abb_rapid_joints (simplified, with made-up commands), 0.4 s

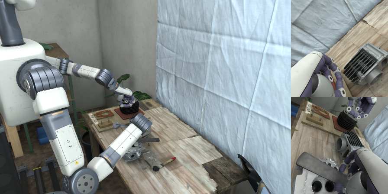R joints -2 27 -3 112 59 -73 -39, 442 -195 74, 3 16 -99, 60 79 15, 12, tips 14 29 107, 18 66 109, 6 45 63, -10 43 56, -22 42 51. L joints 62 27 -82 106 29 -72 63, 540 5 148, 5 0 -100, -94 32 -5, 0, tips 17 -39 106, 20 -51 108, 7 -44 68, -10 -41 61, -21 -40 55. Torso joints 601. Base. Camera -128 -972 764, 57 70 -42, 77 -64 0
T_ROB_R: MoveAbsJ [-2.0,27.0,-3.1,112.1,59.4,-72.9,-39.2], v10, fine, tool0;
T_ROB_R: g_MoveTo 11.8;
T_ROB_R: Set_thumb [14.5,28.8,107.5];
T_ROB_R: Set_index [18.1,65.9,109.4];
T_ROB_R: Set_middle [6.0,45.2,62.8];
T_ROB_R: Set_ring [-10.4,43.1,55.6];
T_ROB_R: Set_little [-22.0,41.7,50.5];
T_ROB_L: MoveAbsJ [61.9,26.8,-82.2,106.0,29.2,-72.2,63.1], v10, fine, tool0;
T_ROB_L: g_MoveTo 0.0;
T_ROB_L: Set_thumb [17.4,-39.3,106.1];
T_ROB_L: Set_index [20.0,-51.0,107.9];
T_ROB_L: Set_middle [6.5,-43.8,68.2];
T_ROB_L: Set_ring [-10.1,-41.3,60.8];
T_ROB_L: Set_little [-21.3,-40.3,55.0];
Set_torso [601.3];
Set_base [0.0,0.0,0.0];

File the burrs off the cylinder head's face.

T_ROB_R: MoveAbsJ [-5.2,30.1,3.5,108.4,67.7,-71.9,-47.3], v150, fine, tool0;
T_ROB_R: g_MoveTo 0.0;
T_ROB_R: Set_thumb [17.7,53.9,90.3];
T_ROB_R: Set_index [23.3,38.0,90.2];
T_ROB_R: Set_middle [6.0,44.5,62.4];
T_ROB_R: Set_ring [-10.2,42.5,55.7];
T_ROB_R: Set_little [-21.4,41.2,51.3];
T_ROB_L: MoveAbsJ [62.0,26.8,-82.1,106.1,29.3,-72.3,63.0], v10, fine, tool0;
T_ROB_L: g_MoveTo 0.4;
T_ROB_L: Set_thumb [17.7,-40.7,105.4];
T_ROB_L: Set_index [19.3,-49.1,106.9];
T_ROB_L: Set_middle [6.5,-43.8,68.0];
T_ROB_L: Set_ring [-10.2,-41.4,61.0];
T_ROB_L: Set_little [-20.9,-40.3,54.9];
Set_torso [600.4];
Set_base [0.0,-0.1,0.0];
